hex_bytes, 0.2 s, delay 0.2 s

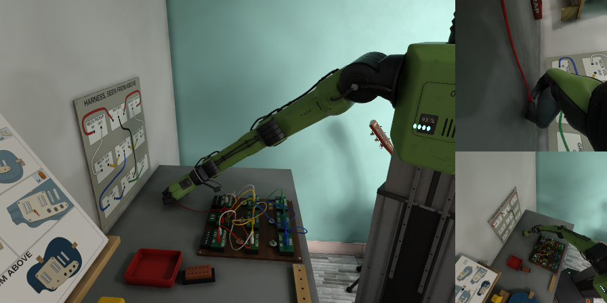R -241 611 973, -63 69 34, -56 -11 -82, 0, tips 16 35 105, 19 55 107, 6 43 72, -10 40 63. Base. Camera 1412, -1 38 92, 100 2 0

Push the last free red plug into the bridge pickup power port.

7E38067DD7FD823803FFF8008008008017F08028008017EE8008077ED800800800
